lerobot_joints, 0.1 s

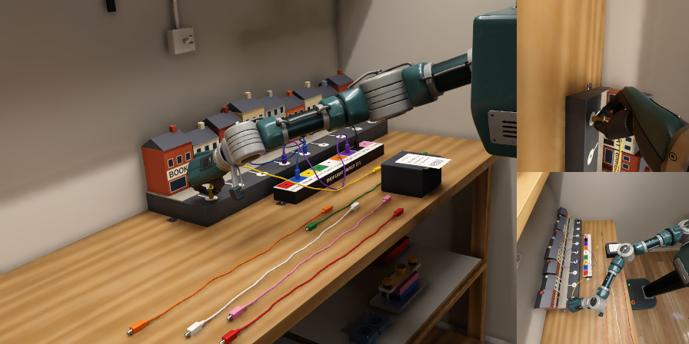R joints 70 -5 -88 52 15 -64 24, 726 96 74, 42 -58 -70, 81 59 0, 0, tips 17 37 125, 16 57 126, 7 45 63, -10 43 56, -22 42 51. Torso joints 693. Base. Camera -220 1000 550, 62 -71 -32, -77 -64 -8
{"j1.pos": 70.0, "j2.pos": -4.7, "j3.pos": -87.5, "j4.pos": 51.7, "j5.pos": 14.8, "j6.pos": -64.2, "j7.pos": 23.9, "grip.pos": 0, "thumb_x.pos": 16.5, "thumb_y.pos": 36.9, "thumb_z.pos": 124.6, "index_x.pos": 15.8, "index_y.pos": 57.2, "index_z.pos": 126.2, "middle_x.pos": 6.7, "middle_y.pos": 44.8, "middle_z.pos": 62.7, "ring_x.pos": -10.0, "ring_y.pos": 43.2, "ring_z.pos": 55.6, "little_x.pos": -22.0, "little_y.pos": 41.7, "little_z.pos": 50.6, "t1.pos": 693.4, "forward.pos": 0.0, "left.pos": 0.0, "turn_left.pos": 0.0}

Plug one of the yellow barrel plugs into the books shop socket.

{"j1.pos": 69.6, "j2.pos": -4.7, "j3.pos": -87.6, "j4.pos": 51.3, "j5.pos": 15.2, "j6.pos": -64.6, "j7.pos": 23.6, "grip.pos": 0, "thumb_x.pos": 18.5, "thumb_y.pos": 67.5, "thumb_z.pos": 109.8, "index_x.pos": 22.8, "index_y.pos": 23.7, "index_z.pos": 109.1, "middle_x.pos": 6.7, "middle_y.pos": 44.8, "middle_z.pos": 62.6, "ring_x.pos": -10.1, "ring_y.pos": 43.5, "ring_z.pos": 55.5, "little_x.pos": -21.7, "little_y.pos": 41.7, "little_z.pos": 50.5, "t1.pos": 693.1, "forward.pos": -0.1, "left.pos": 0.0, "turn_left.pos": 0.0}
